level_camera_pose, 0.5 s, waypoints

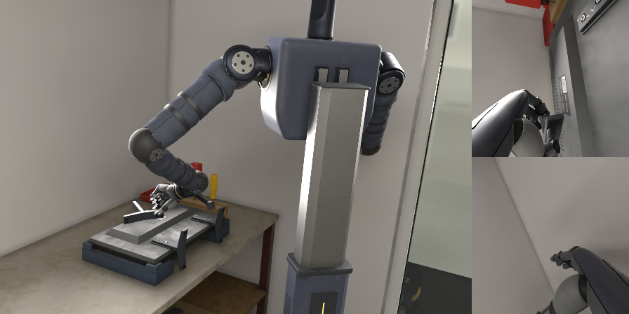R 153 148 1841, -91 40 8, -5 -30 95, 96, tips 15 -12 123, 21 106 124, 4 106 125, -13 107 122, -28 104 102. L -236 651 1569, -68 71 -16, 25 1 -97, 0, tips 17 -34 107, 19 -55 109, 7 -43 65, -10 -41 58, -21 -40 52. Base. Camera 794, 2 27 96, 100 -7 0
R538537710409540508495470595096t500500500i500500500m500500500r500500500l500500500 L441663642432571484525501403000t500500500i500500500m500500500r500500500l500500500 B500500500

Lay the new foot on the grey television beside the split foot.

L452655643452587495537515408000t502483490i504517488m500499498r500498498l500499499
